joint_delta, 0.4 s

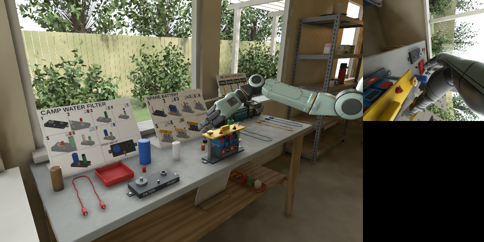R joints -4 28 77 41 -65 -107, 782 172 179, 70 4 -71, -4 100 2, 115, tips 19 -13 147, 30 125 149, 8 125 150, -14 49 80. Torso joints 690. Base. Camera 304 1008 481, 59 -76 -28, -79 -61 -1

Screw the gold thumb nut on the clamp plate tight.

R497509497486487530489t500509501i501493501m500496500r500500500 B500500500
